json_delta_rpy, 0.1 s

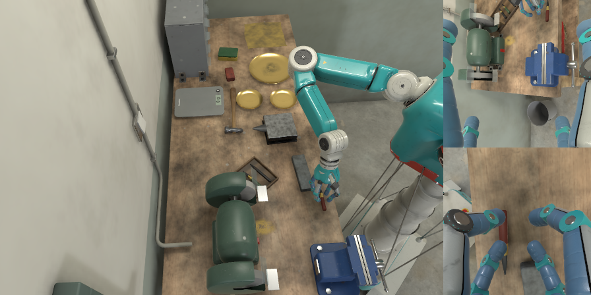R 379 -278 81, 34 27 -90, 1 -96 -28, 35, tips 0 -24 123, 24 0 123, 0 24 123, -24 0 123. L 458 63 437, -4 -76 -65, -99 14 -10, 126, tips 0 73 123, 73 0 123, 0 -73 123, -73 0 123. Camera 949 -161 1143, -38 -40 -83, -68 73 -4

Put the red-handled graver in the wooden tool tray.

{"right": {"position": {"x": -2.9, "y": 3.6, "z": -4.7}, "rotation": {"roll": 0.4, "pitch": 0.0, "yaw": 0.2}}}
